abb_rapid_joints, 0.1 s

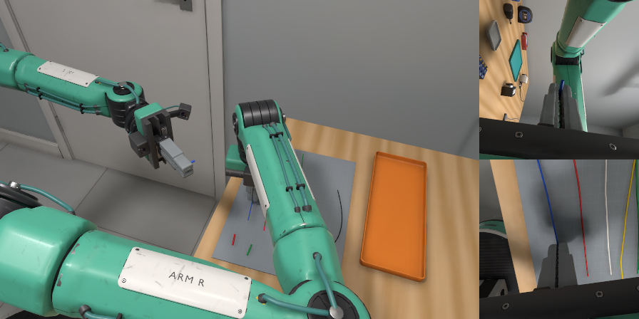R joints 22 81 -26 117 81 -91 23, 445 -473 836, 0 0 -100, 14 -99 0, 1. L joints 78 -10 -91 86 -12 28 0, 325 -383 1014, -55 -83 0, 0 0 100, 3. Torso joints 545. Camera -70 -609 1506, 65 21 -73, 32 -95 1
T_ROB_R: MoveAbsJ [22.0,80.7,-25.5,117.1,80.6,-91.0,22.9], vmax, fine, tool0;
T_ROB_R: g_MoveTo 0.9;
T_ROB_L: MoveAbsJ [77.8,-9.6,-91.4,85.7,-11.6,27.9,-0.5], vmax, fine, tool0;
T_ROB_L: g_MoveTo 3.3;
Set_torso [545.2];

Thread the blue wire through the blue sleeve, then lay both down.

T_ROB_R: MoveAbsJ [26.5,79.9,-23.7,117.2,83.4,-97.4,27.6], vmax, fine, tool0;
T_ROB_R: g_MoveTo 3.4;
T_ROB_L: g_MoveTo 5.0;
